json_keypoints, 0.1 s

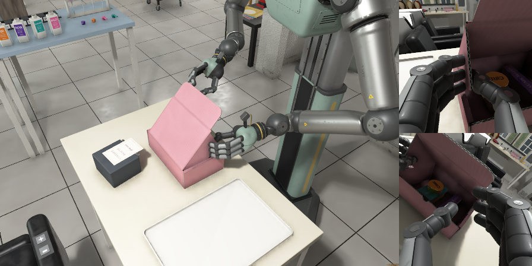R 420 -8 191, 76 59 -26, 63 -58 52, 21, tips 0 -20 145, 23 19 147, 0 19 147, -23 19 147. L 453 228 121, 99 0 -12, -1 -100 -9, 0, tips 0 10 145, 23 -8 145, 0 -6 146, -23 -4 146. Base. Camera 735 883 805, -26 -71 -66, -94 34 0
{"right": {"points": [328.2, -78.9, 223.0, 407.1, 3.6, 180.6, 432.9, -20.3, 202.1], "thumb": [0.0, -20.4, 145.2], "index": [23.0, 19.0, 146.9], "middle": [0.0, 18.5, 146.5], "ring": [-23.0, 19.1, 146.6]}, "left": {"points": [334.2, 227.6, 135.3, 453.3, 218.2, 120.2, 453.4, 238.1, 122.1], "thumb": [0.0, 9.6, 144.6], "index": [23.0, -7.8, 144.9], "middle": [0.0, -6.0, 146.1], "ring": [-23.0, -4.1, 145.5]}, "base": [0.0, 0.0, 0.000]}

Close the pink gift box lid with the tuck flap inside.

{"right": {"points": [322.3, -66.2, 262.0, 395.1, 14.7, 207.3, 421.1, -0.4, 235.0], "thumb": [0.0, -20.4, 145.0], "index": [23.0, 18.9, 146.9], "middle": [0.0, 18.3, 146.5], "ring": [-23.0, 19.2, 146.8]}, "left": {"points": [335.8, 225.3, 133.8, 454.5, 214.3, 116.2, 454.9, 234.4, 118.4], "thumb": [0.0, -13.6, 131.0], "index": [23.0, 1.4, 142.8], "middle": [0.0, 7.3, 139.7], "ring": [-23.0, 5.0, 140.6]}}
